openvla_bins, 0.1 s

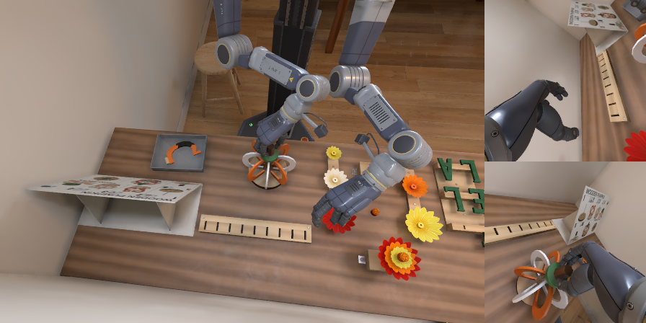R 90 -40 821, 4 43 90, -91 39 -15, 26, tips 15 25 125, 24 67 126, 6 67 125, -10 43 56, -22 42 51. L 229 141 663, -6 75 66, 95 -17 27, 71, tips 15 -4 124, 24 -90 125, 6 -89 125, -10 -40 66, -21 -39 60. Base. Camera 908, -4 -43 -90

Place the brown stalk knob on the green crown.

128 128 128 126 112 93 96 128 128 128 128 128 128 128 128 128 128 128 128 128 128 130 128 128 128 128 128 128 187 128 128 128 128 128 128 128 128 128 128 128 128 128 128 128 128 128 128
